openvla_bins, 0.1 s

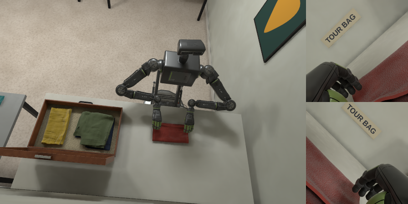R 37 199 1552, -13 84 53, 15 55 -82, 38, tips 15 21 124, 21 73 125, 4 74 125, -13 73 121, -28 76 110. L 269 226 1564, -12 83 54, 12 -53 84, 38, tips 15 -20 124, 21 -73 125, 4 -73 125, -12 -74 122, -28 -75 109. Base. Camera 1516, 10 -43 -90

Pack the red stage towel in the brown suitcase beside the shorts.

129 121 123 135 130 129 99 128 128 128 128 128 128 128 128 128 128 128 128 128 128 128 128 121 122 136 128 129 100 128 128 128 128 128 128 128 128 128 128 128 128 128 128 128 128 128 128
